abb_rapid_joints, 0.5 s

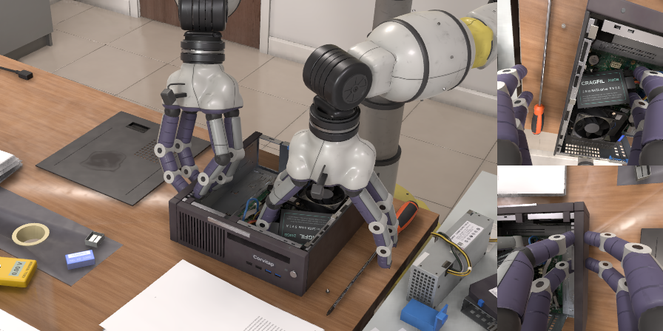R joints 78 -13 -59 28 55 -73 122, 998 122 81, 30 22 -93, 11 -98 -19, 10, tips 30 -18 233, 29 18 232, -29 21 233, -29 -7 232. L joints 79 21 -72 42 -105 95 -52, 936 376 46, -7 -1 -100, 31 -95 -1, 202, tips 29 116 235, 29 -115 234, -29 -116 235, -29 115 235. Torso joints 590. Camera 1924 924 930, -67 -50 -55, -61 79 2
T_ROB_R: MoveAbsJ [78.3,-13.1,-59.2,28.3,54.9,-73.2,122.1], vmax, fine, tool0;
T_ROB_R: g_MoveTo 10.3;
T_ROB_R: Set_thumb [29.5,-17.8,233.3];
T_ROB_R: Set_index [29.5,18.1,232.4];
T_ROB_R: Set_middle [-29.5,20.7,232.7];
T_ROB_R: Set_ring [-29.5,-6.5,232.4];
T_ROB_L: MoveAbsJ [79.4,20.7,-72.0,41.8,-105.3,95.3,-52.3], vmax, fine, tool0;
T_ROB_L: g_MoveTo 201.7;
T_ROB_L: Set_thumb [29.3,115.6,234.8];
T_ROB_L: Set_index [29.5,-115.2,234.5];
T_ROB_L: Set_middle [-29.5,-115.6,234.9];
T_ROB_L: Set_ring [-29.5,115.0,234.8];
Set_torso [590.2];

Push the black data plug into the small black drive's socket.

T_ROB_R: MoveAbsJ [77.8,-12.2,-58.9,30.1,55.0,-73.0,123.3], vmax, fine, tool0;
T_ROB_R: g_MoveTo 0.0;
T_ROB_R: Set_thumb [29.3,17.2,213.5];
T_ROB_R: Set_index [28.5,-20.3,212.3];
T_ROB_R: Set_middle [-30.5,-15.6,214.6];
T_ROB_R: Set_ring [-30.5,17.1,220.6];
T_ROB_L: MoveAbsJ [79.5,20.3,-72.2,41.4,-105.4,95.4,-52.4], vmax, fine, tool0;
T_ROB_L: Set_thumb [30.3,115.6,233.8];
T_ROB_L: Set_index [29.5,-115.1,234.5];
T_ROB_L: Set_middle [-29.5,-115.7,235.2];
T_ROB_L: Set_ring [-29.5,115.1,234.7];
